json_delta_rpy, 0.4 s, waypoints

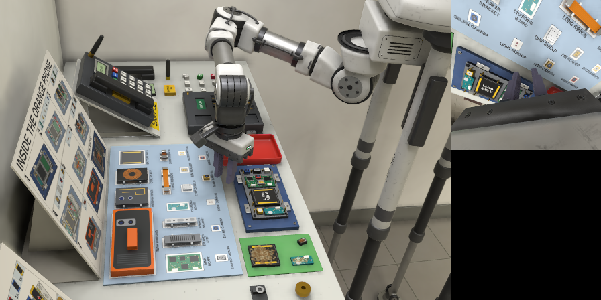R 550 258 49, 0 0 -100, 83 -55 0, 24. Base. Camera 538 1168 777, 1 -81 -58, -100 -7 7

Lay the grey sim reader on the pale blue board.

{"arm": {"position": {"x": -53.5, "y": -5.7, "z": 4.4}, "rotation": {"roll": 0.0, "pitch": 0.2, "yaw": 26.1}}, "base": {"forward": -0.1, "left": -0.1, "turn_left": 0.0}}
